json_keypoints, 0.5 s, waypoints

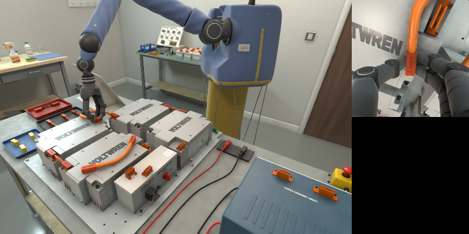R 418 -903 26, 18 2 -98, -88 45 -15, 16, tips 0 -19 178, 15 20 178, -15 20 179. Base. Camera 1341 -595 538, -86 10 -50, 11 99 0
{"arm": {"points": [397.0, -905.4, 144.4, 434.3, -911.3, 29.1, 402.7, -895.2, 23.6], "thumb": [0.0, -18.8, 177.7], "index": [15.2, 19.6, 178.1], "middle": [-15.2, 19.5, 178.5]}, "base": [0.0, 0.0, 0.000]}

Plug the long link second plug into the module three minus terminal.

{"arm": {"points": [397.1, -905.6, 142.6, 427.8, -907.7, 26.2, 410.2, -898.8, 23.1], "thumb": [0.0, 4.7, 165.9], "index": [15.2, 2.7, 171.4], "middle": [-15.2, 1.4, 171.4]}}
